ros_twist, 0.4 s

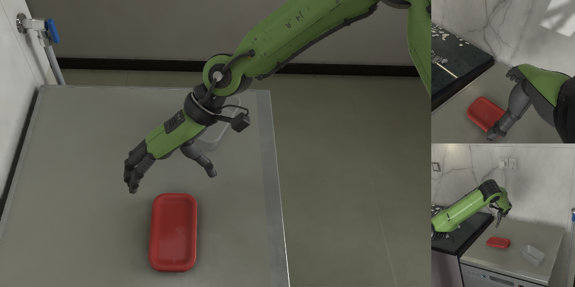R 532 -298 195, -4 29 -96, 97 22 3, 96, tips 15 -25 115, 21 118 117, 4 119 118, -13 120 114. Camera 485 77 868, -4 -56 -83, -100 1 4

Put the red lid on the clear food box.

twist: {linear: {x: 0.000, y: 0.000, z: -0.103}, angular: {x: 0.00, y: 0.00, z: 0.00}}
gripper: {position: 0.096}
thumb: {thumb_x: 0.000, thumb_y: 0.000, thumb_z: 0.000}
index: {index_x: 0.000, index_y: 0.000, index_z: 0.000}
middle: {middle_x: 0.000, middle_y: 0.000, middle_z: 0.000}
ring: {ring_x: 0.000, ring_y: 0.000, ring_z: 0.000}
